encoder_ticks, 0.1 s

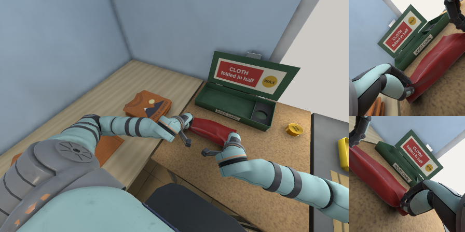R joints 61 27 -76 120 52 -128 140, 424 -5 42, 21 0 -98, 98 -2 21, 0, tips 13 35 102, 18 46 104, 4 46 104. L joints 29 55 -47 135 34 -96 100, 429 182 43, 21 -1 -98, -98 2 -21, 0, tips 13 -33 103, 18 -45 104, 3 -46 104. Torso joints 214. Base. Camera 144 43 548, 48 36 -80, 51 -86 -8
2740,2355,1184,3409,2641,586,3639,0,13,35,102,18,46,104,4,46,104,2380,2668,1514,3589,2430,952,3187,0,13,-33,103,18,-45,104,3,-46,104,214,0,0,2048

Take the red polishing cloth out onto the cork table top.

2710,2342,1171,3425,2631,551,3664,0,14,40,101,18,42,103,3,46,103,2352,2676,1491,3611,2394,950,3207,0,14,-39,101,17,-40,102,3,-45,104,213,0,0,2048
